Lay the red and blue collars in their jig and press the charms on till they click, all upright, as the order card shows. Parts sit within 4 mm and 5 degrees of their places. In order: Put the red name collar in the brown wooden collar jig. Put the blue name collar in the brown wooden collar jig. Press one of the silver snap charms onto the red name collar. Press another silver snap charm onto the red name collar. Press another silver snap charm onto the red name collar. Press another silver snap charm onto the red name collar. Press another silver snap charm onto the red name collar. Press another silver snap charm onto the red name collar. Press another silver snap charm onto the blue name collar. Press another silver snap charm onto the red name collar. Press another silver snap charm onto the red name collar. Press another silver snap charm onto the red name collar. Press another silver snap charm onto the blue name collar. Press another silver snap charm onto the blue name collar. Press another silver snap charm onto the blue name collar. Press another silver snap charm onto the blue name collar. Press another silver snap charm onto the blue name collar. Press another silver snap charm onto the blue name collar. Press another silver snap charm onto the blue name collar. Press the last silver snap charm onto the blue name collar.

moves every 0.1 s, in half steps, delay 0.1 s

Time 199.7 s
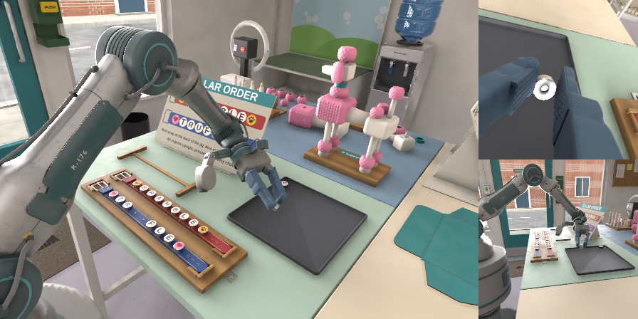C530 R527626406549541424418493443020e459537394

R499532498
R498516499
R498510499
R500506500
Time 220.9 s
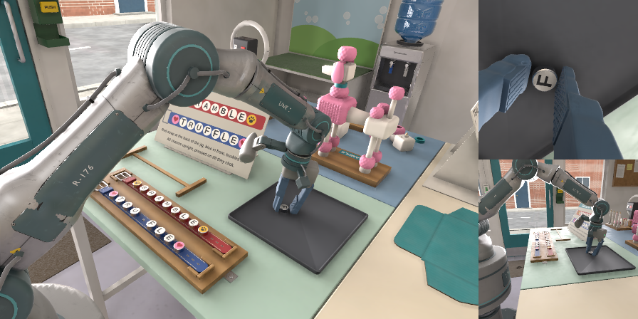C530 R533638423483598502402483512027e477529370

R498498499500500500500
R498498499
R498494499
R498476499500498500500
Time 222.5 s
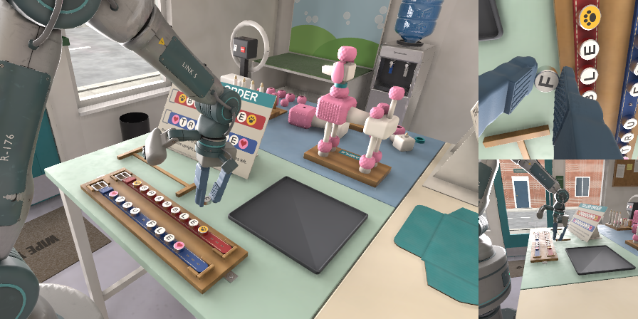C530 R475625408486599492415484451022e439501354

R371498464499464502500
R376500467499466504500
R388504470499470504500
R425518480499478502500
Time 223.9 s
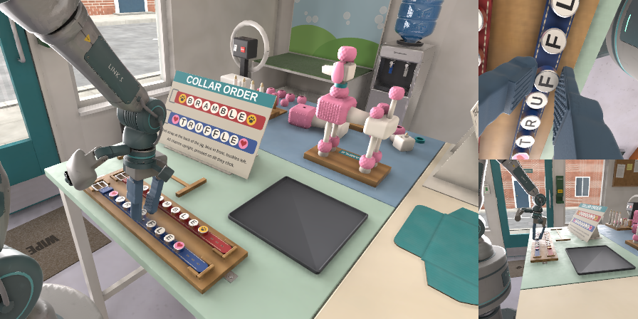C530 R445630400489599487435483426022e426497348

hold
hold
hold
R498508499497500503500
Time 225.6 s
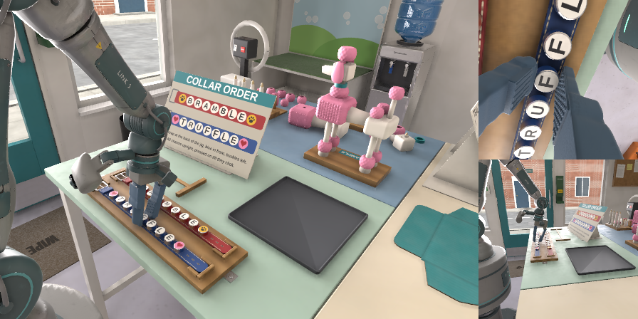C530 R445633400486598484436478426022e429499353

hold
R501498498502500499500
R501500498503500497510
R501500498503500497506
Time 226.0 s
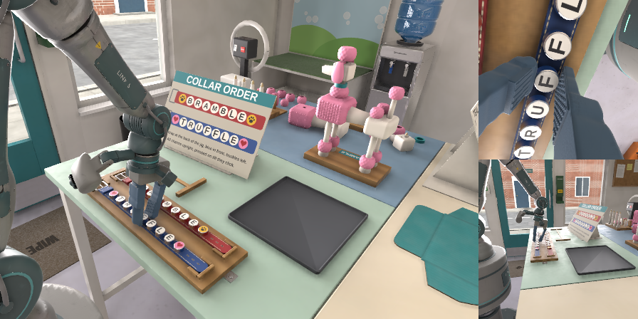C530 R445634400487598485436480426025e428498352

hold
R501498498500500500500
R501494498
R501478498
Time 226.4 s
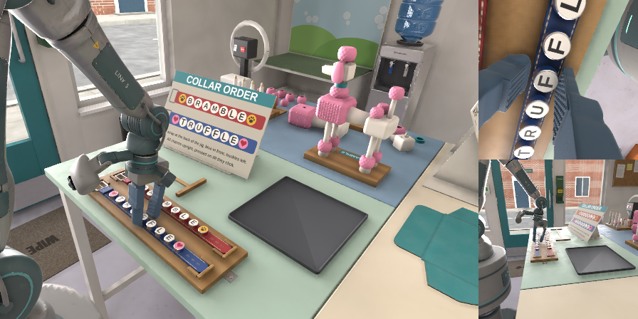C530 R445633400487598485436480426029e428498352

R499454498
R497420495
R497396495500500500540
R502386499500500500540
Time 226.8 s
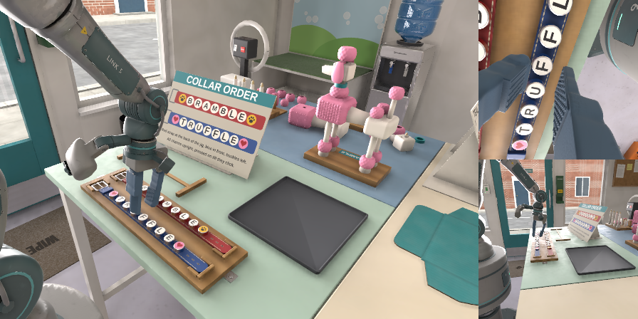C530 R445619399487598486436481426029e423495341

R507392506500500500540
R516430519498500501540
R524470527498500501528
R520496520
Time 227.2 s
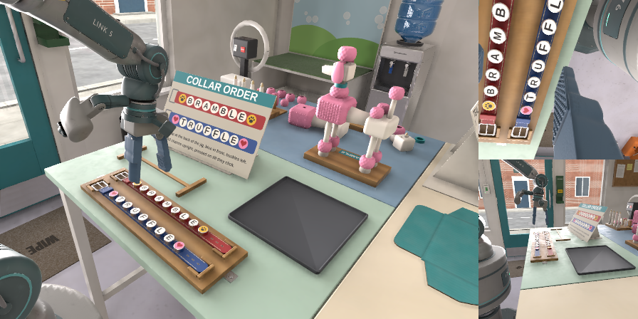C530 R449604403487598485436480426075e422494337

R507498506
hold
hold
hold
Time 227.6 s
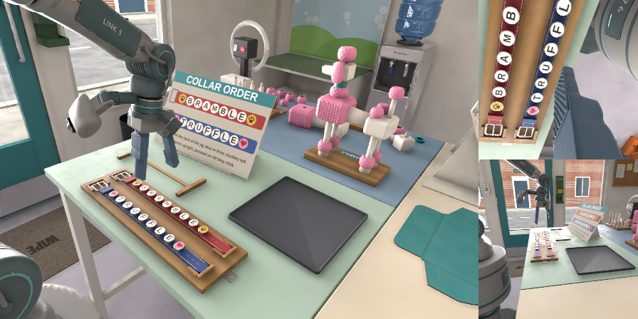C530 R449604404487598485436480426075e422494338

hold
hold
hold
hold
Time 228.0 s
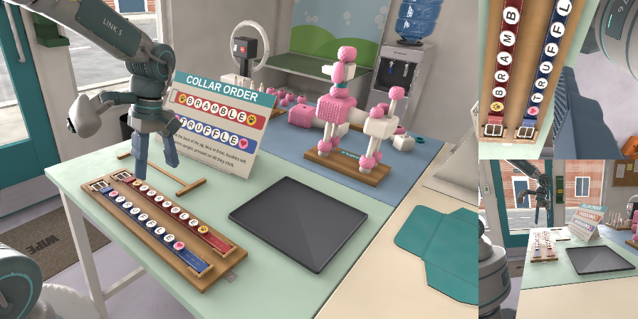C530 R449604404487598485436480426075e422494338

hold
hold
hold
hold
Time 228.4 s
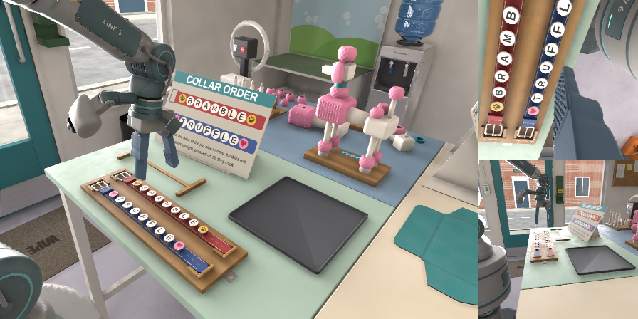C530 R449604404487598485436480426075e422494338

done
